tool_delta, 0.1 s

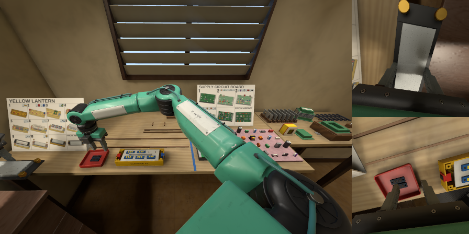R -388 473 408, 0 100 1, 100 0 -8, 49. L -679 421 266, 0 100 1, 2 1 -100, 57. Base. Camera 548, 0 56 83, 100 0 0

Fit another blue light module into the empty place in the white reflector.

R537554486500500515503 L500500499500500500495 B500500500
